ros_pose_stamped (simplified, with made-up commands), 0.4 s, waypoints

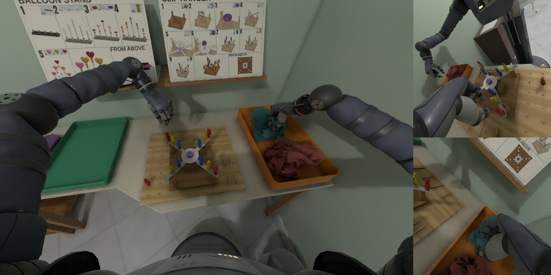R 563 -287 221, 0 0 -100, 95 32 0, 8, tips 15 31 125, 16 63 126, 6 44 74, -10 40 66, -21 39 60. L 567 185 235, -1 -3 -100, 59 81 -3, 7, tips 15 -31 124, 16 -63 126, 6 -44 74, -10 -40 66, -22 -39 60. Base. Head 0 49. Camera 128 0 636, 66 0 -75, 0 -100 0
right_pose: {position: {x: 0.5634, y: -0.2869, z: 0.2209}, orientation: {x: -0.585, y: -0.811, z: -0.001, w: 0.001}}
right_gripper: {position: 0.0076}
right_thumb: {thumb_x: 0.0152, thumb_y: 0.0307, thumb_z: 0.1249}
right_index: {index_x: 0.0157, index_y: 0.0630, index_z: 0.1256}
right_middle: {middle_x: 0.0058, middle_y: 0.0436, middle_z: 0.0741}
right_ring: {ring_x: -0.0098, ring_y: 0.0399, ring_z: 0.0658}
right_little: {little_x: -0.0214, little_y: 0.0387, little_z: 0.0596}
left_pose: {position: {x: 0.5672, y: 0.1854, z: 0.2348}, orientation: {x: -0.308, y: -0.951, z: 0.015, w: 0.002}}
left_gripper: {position: 0.0072}
left_thumb: {thumb_x: 0.0151, thumb_y: -0.0310, thumb_z: 0.1240}
left_index: {index_x: 0.0156, index_y: -0.0629, index_z: 0.1256}
left_middle: {middle_x: 0.0062, middle_y: -0.0435, middle_z: 0.0741}
left_ring: {ring_x: -0.0098, ring_y: -0.0404, ring_z: 0.0660}
left_little: {little_x: -0.0215, little_y: -0.0387, little_z: 0.0598}
base: {forward: 0.0000, left: 0.0000, turn_left: 0.000}
head: {pan: 0.000, tilt: 0.853}

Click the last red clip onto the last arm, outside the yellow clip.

right_pose: {position: {x: 0.5637, y: -0.2868, z: 0.2208}, orientation: {x: -0.585, y: -0.811, z: -0.001, w: 0.001}}
right_gripper: {position: 0.0074}
right_thumb: {thumb_x: 0.0154, thumb_y: 0.0308, thumb_z: 0.1249}
right_index: {index_x: 0.0156, index_y: 0.0628, index_z: 0.1256}
right_middle: {middle_x: 0.0057, middle_y: 0.0438, middle_z: 0.0741}
right_ring: {ring_x: -0.0098, ring_y: 0.0400, ring_z: 0.0660}
right_little: {little_x: -0.0212, little_y: 0.0387, little_z: 0.0596}
left_pose: {position: {x: 0.5676, y: 0.1855, z: 0.2348}, orientation: {x: -0.308, y: -0.951, z: 0.015, w: 0.003}}
left_gripper: {position: 0.0068}
left_thumb: {thumb_x: 0.0153, thumb_y: -0.0316, thumb_z: 0.1240}
left_index: {index_x: 0.0157, index_y: -0.0620, index_z: 0.1255}
left_middle: {middle_x: 0.0061, middle_y: -0.0437, middle_z: 0.0742}
left_ring: {ring_x: -0.0098, ring_y: -0.0404, ring_z: 0.0662}
left_little: {little_x: -0.0213, little_y: -0.0386, little_z: 0.0598}
base: {forward: 0.0000, left: 0.0000, turn_left: 0.003}
